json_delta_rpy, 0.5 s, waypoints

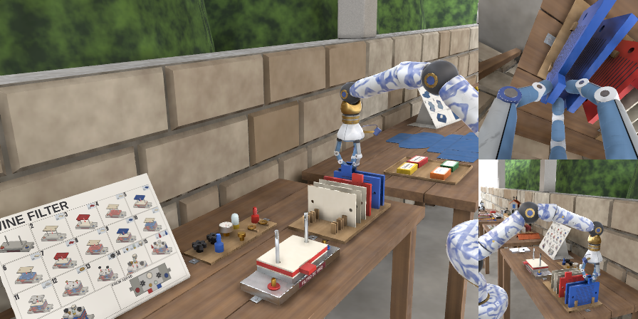R 617 -127 148, 0 -1 -100, 0 100 -1, 21, tips 0 -18 147, 16 10 146, -16 9 147. Base. Camera -88 1308 630, 62 -73 -28, -77 -64 -5

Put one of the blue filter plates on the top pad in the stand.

{"arm": {"grip": 0.10, "thumb": {"thumb_x": 0.0, "thumb_y": 1.2, "thumb_z": -0.7}, "index": {"index_x": -1.1, "index_y": -1.8, "index_z": 0.2}, "middle": {"middle_x": 7.9, "middle_y": -4.2, "middle_z": -0.2}}, "base": {"forward": 0.0, "left": 0.1, "turn_left": 0.0}}
